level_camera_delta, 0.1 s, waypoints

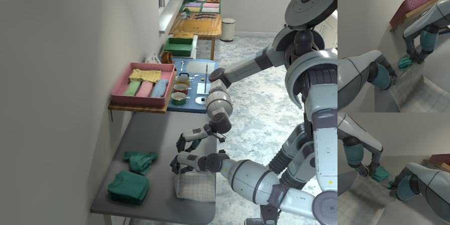R 64 1004 1119, -38 92 -9, -92 -38 -3, 0, tips 23 51 154, 31 66 156, 7 62 154. L 44 1005 1000, -30 92 23, 83 37 -41, 0, tips 17 -53 151, 27 -67 155, 5 -67 154. Base. Camera 1892, -1 56 83, 100 1 0

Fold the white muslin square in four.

R520509498501500499500t503534485i497475489m500490495 L521508496500500500500t508474489i502522490m501508496 B500500500
